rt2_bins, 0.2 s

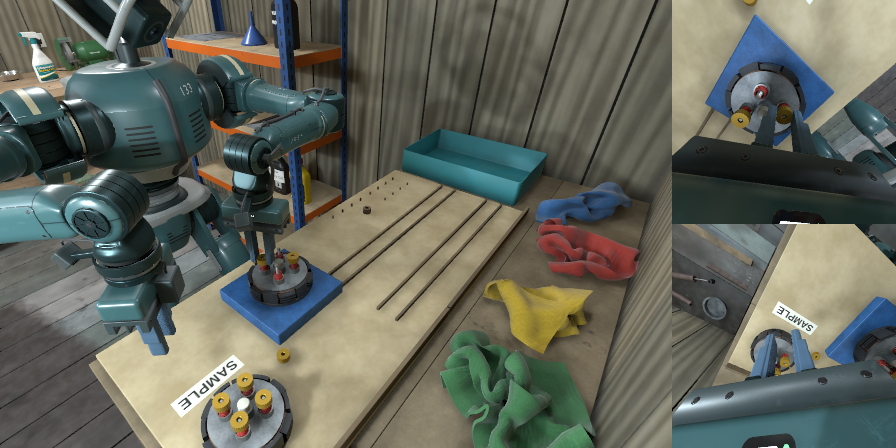R 521 -266 162, -1 -1 -100, -71 71 0, 22. L 449 -35 123, 0 -1 -100, -89 -45 1, 21. Base. Camera 917 -359 567, -54 63 -56, 76 65 -1

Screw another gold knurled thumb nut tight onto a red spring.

0 128 128 128 128 128 128 204 128 128 128 128 129 126 255 128 128 128
